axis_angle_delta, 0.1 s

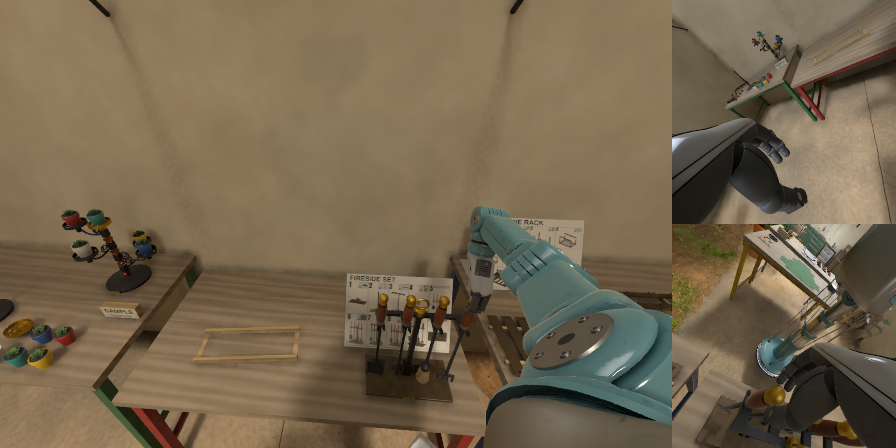R 232 -672 1084, 10 -17 -98, -48 85 -19, 34, tips 15 22 125, 21 71 125, 4 71 125. L 95 420 933, 0 0 -100, -100 0 0, 49, tips 15 -15 124, 21 -79 126, 4 -79 125. Base. Head -41 33. Camera 82 -58 1655, 64 -55 -54, -65 -76 0

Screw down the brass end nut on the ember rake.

right position: 0.0 0.0 -0.2; rotation: 0.97 -0.09 0.24 0.1; gripper: 2.4; thumb: 0.0 0.6 -0.1; index: 0.0 -0.4 0.0; middle: 0.0 -0.4 0.0
left position: 0.0 0.0 0.0; thumb: 0.0 0.1 0.0; index: 0.0 0.0 0.0; middle: 0.0 0.0 0.0
head: 0.1 0.0
